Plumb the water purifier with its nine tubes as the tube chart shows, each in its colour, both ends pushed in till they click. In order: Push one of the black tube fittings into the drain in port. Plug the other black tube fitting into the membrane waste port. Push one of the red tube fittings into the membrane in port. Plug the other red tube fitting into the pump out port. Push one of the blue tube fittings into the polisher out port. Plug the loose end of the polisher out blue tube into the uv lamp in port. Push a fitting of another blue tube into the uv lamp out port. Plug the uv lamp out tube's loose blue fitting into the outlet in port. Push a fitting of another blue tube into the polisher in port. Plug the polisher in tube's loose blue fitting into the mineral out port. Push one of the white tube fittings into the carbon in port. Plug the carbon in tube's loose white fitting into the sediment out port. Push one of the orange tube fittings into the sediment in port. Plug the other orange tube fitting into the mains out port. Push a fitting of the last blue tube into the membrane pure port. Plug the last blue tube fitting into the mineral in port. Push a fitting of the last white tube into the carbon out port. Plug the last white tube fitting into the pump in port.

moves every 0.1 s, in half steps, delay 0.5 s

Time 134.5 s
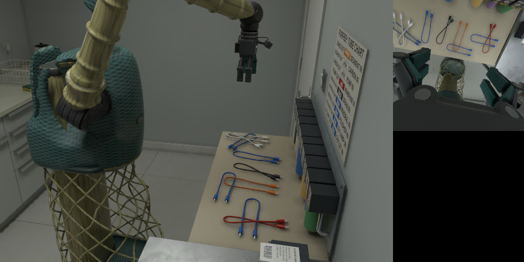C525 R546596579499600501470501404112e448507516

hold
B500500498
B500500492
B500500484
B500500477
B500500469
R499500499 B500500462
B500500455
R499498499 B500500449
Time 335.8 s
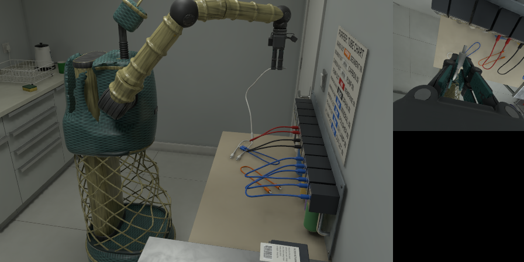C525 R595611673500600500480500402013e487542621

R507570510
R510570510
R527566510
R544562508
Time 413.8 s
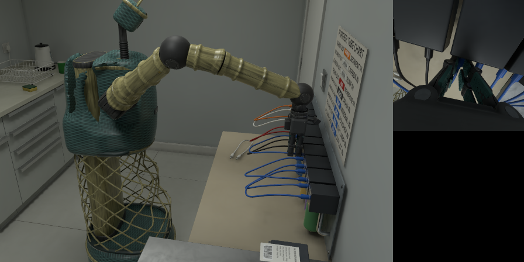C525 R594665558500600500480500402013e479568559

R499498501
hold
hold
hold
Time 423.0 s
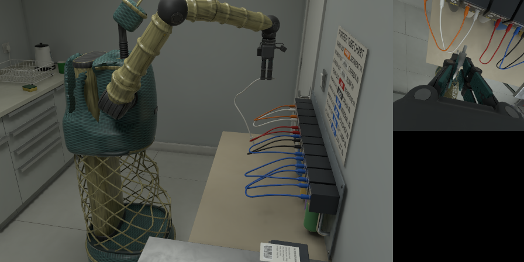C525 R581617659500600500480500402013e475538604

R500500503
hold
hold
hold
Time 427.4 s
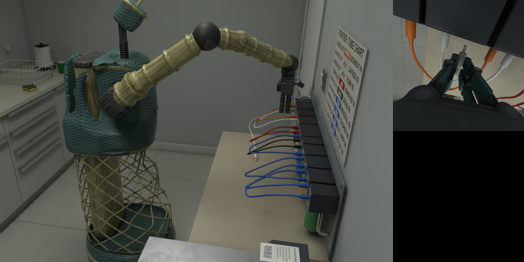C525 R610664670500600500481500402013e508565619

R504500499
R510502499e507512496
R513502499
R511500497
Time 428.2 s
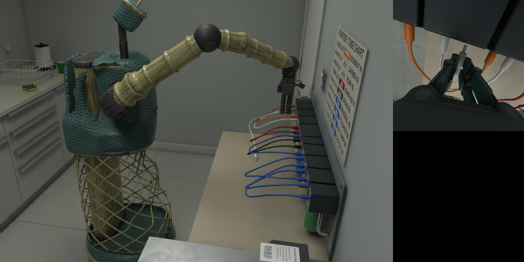C525 R611664670500600500481500402013e509567619

R531500495
R535500493
R535500493
R526500495
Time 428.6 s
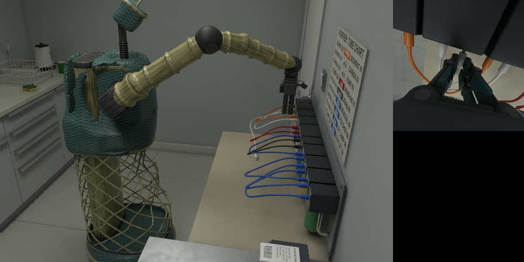C525 R613664669499600500481500402013e510568620

R510500499
R496500501
R493500501
hold
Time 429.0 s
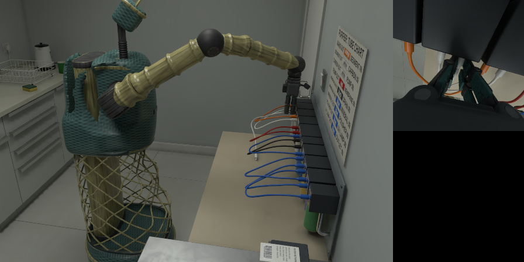C525 R616664669497600500480500402013e513572621

R494498503
hold
R499498501
hold
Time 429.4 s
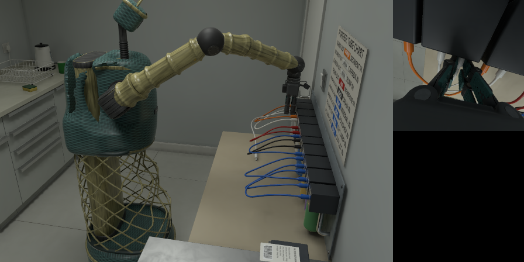C525 R616664669499600500480500402013e512570621

hold
hold
hold
hold
hold
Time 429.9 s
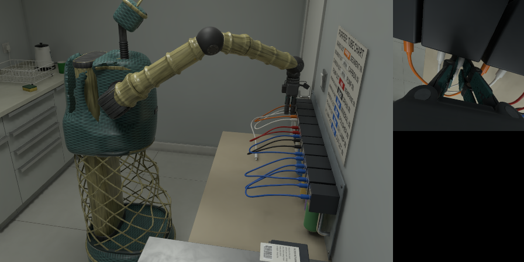C525 R616664669500600500481500402013e511569621

hold
R500498500500500500516
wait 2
R499500501
hold
R493482501
R484454504500500500515
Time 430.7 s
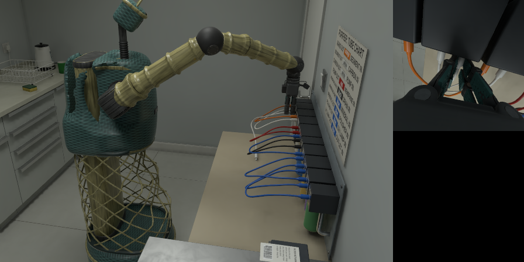C525 R616664669500600500481500402029e511570621

R463436500500508500500
R435436491501518504500
R415454479501530507500e441436465
R403478472503538509500
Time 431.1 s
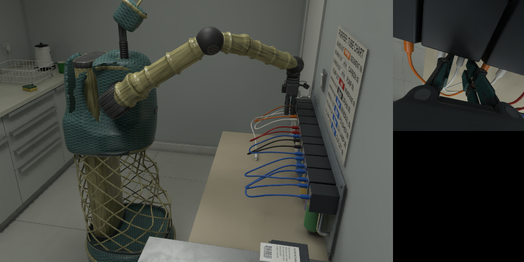C525 R615663669500600500481500402029e511569621

R397494469504540510500
R394498469506542509500
R393498470506542509500e428450461
R394498469507542510500e427454460
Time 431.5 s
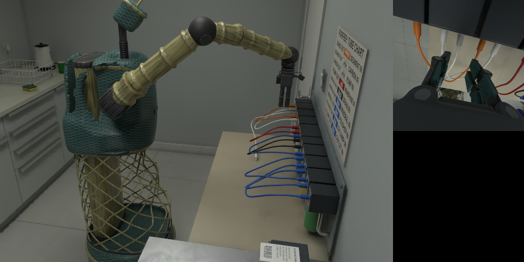C525 R603651667498600501468500405044e500556617

R397502469507544510500e427458462
R397508469508546509500e427460462
R406528472508550509500e437470467
R418554474510554507500
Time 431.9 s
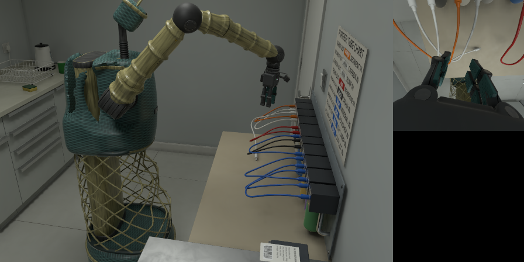C525 R580650661493600506441501419044e484543609

R442580478510552507500
R469596485511550506500
R487604490510546504500e535524491
R496606493508542503500e547532491
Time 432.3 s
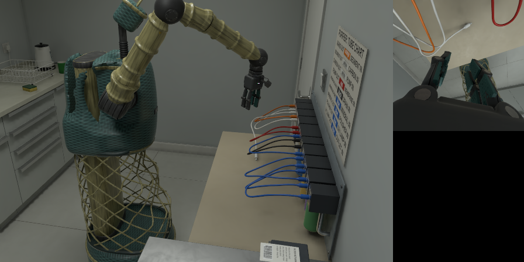C525 R560651655491599513419501441044e472536602

R509602492508542500500
R521596490510544499500
R538578488507532499500
R554558487
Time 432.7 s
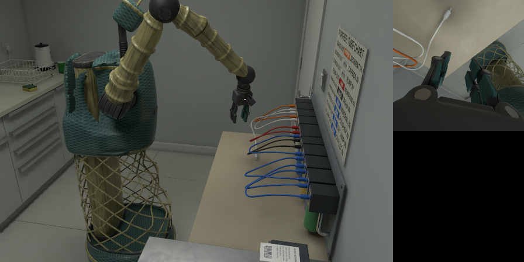C525 R549669651494597524403500477044e468535599

R567540485
R571528487e545544492
R568518487
R558514488
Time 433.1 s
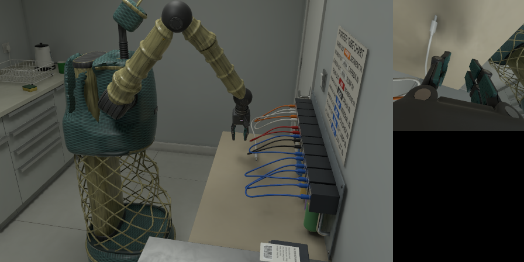C525 R552691649502595531400499508044e479543597

R538508493
R516502499
hold
hold
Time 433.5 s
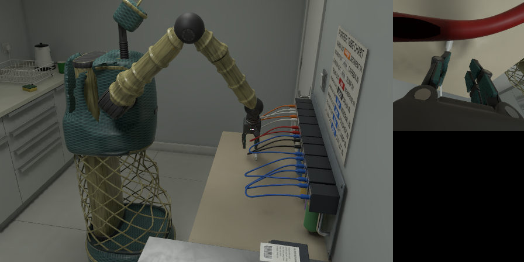C525 R569700645503595532401499511044e493555596

R500500500500502500500
R500500500500502500484
R499510499
R496524496
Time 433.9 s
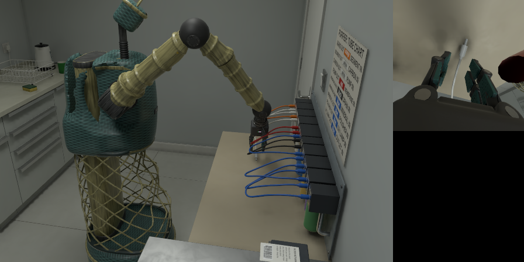C525 R574701644503595532401500511044e495558596

R496532496
R499528499500502500500
R500522506
R500520508
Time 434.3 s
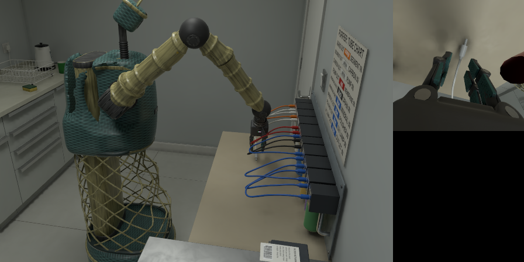C525 R574702644503595532401500511030e495558596

R500514506
hold
R500500500
R500500500500500500472
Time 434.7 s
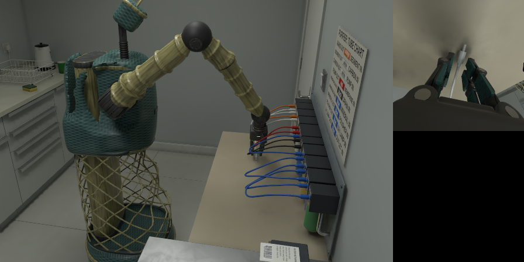C525 R573708644504595532401500512028e499561596

hold
hold
R499498501
hold
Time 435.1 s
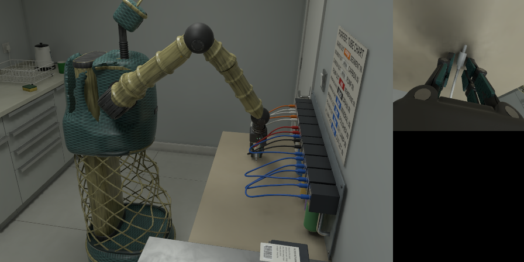C525 R573710644504595532401500512028e500563597

hold
R500500500
hold
hold
